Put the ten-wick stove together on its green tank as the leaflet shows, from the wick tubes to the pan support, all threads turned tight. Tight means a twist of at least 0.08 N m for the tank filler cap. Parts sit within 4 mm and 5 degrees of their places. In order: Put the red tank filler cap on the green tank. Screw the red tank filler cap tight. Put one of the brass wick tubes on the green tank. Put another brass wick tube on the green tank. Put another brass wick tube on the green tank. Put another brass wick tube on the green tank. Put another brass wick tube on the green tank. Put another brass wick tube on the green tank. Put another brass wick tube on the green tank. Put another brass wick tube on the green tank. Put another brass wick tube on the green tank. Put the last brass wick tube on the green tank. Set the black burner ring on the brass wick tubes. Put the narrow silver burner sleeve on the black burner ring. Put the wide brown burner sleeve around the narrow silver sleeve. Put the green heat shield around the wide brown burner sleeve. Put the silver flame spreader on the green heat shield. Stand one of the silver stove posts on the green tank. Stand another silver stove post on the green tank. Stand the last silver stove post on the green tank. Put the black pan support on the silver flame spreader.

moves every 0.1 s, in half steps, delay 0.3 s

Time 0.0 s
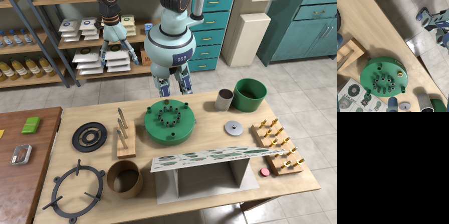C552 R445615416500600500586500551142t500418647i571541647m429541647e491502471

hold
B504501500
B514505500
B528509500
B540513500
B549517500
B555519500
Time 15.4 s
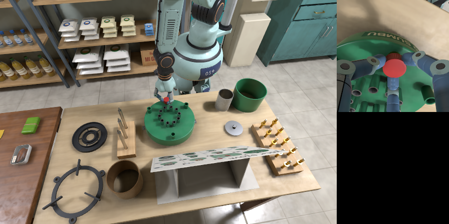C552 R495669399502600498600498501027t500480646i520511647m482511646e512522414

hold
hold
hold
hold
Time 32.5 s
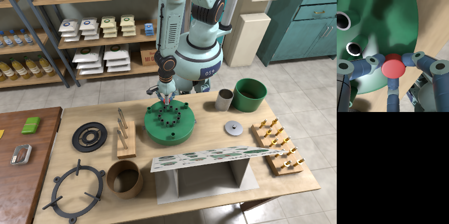C552 R495671399500600500499500600027t500479646i519511646m482511646e512524412

R498500500500512500500t500520490i473486484m523483485
R500500500500496500500
Ri472488483m523482484
hold
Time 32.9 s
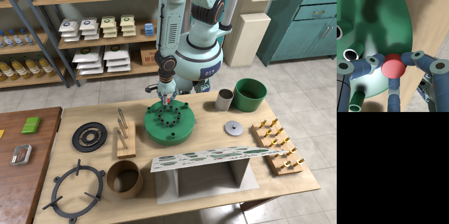C552 R495671399500600500514500599027t500479646i520509646m483513646e512524412

hold
Rm523482484
Rt500512495i482492492m514488492
R500500500500502500500t500502499i497498499m503498499
R500490500t500498500i501501500m499501500
R500466500t500497500i503502500m497502500
R506450499500494500500t500497500
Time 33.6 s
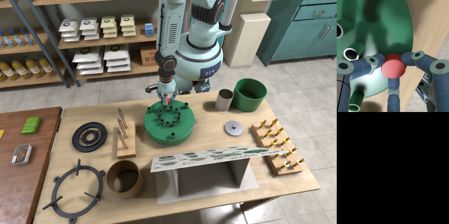C552 R495671399500600500511500599027t500479646i520510646m482512646e512524412

R522452496500482500500
R539466489500466500500t500498500i501501500m498500500
R560480481500450500500i501501500m498500500
R575490476502436498500t500499500i500501500m498499500
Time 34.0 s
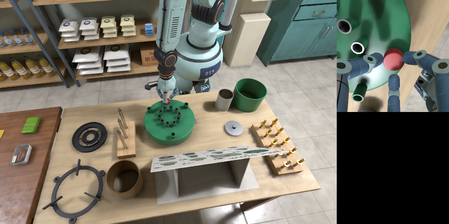C552 R496665399500600500510500599034t500475646i523512647m480514646e515519416

R581496475502432498500i500501500
R581498477500432498500m499500500
R581496475500430498500
R581496475500430498500
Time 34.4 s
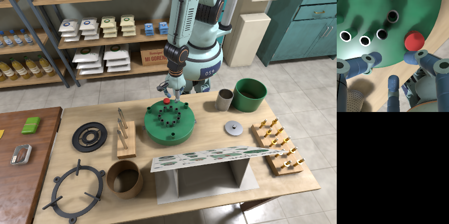C552 R508660395500600500474500597037t500473646i524513647m478514646e525514417

R581498475500430498500
R581498475500430498500
R581498475500432498500
R580498473500432498500
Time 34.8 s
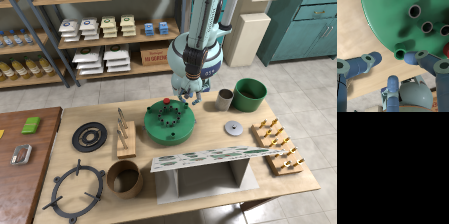C552 R526659389500600500429500570038t500473646i524513647m477514646e537514415

R580498473500430498500
R583498475500430498500
R583498475500430498500
R581498475500432498500
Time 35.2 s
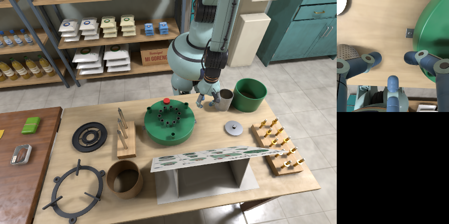C552 R544659384500600500403500525038t500473646i524513647m477514646e548514414

R581498475500432498500
R581498475500432498500
R581498475500430498500
R581498475500430498500
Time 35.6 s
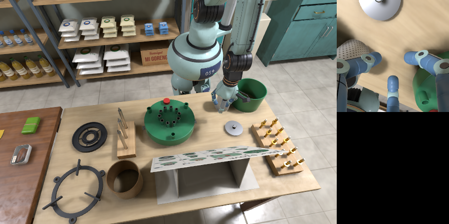C552 R562658378500600500404500471038t500473646i524513647m477514646e558516413

R582498473500430498500
R583498475500430498500
R581498475500430498500
R579498475500432498500
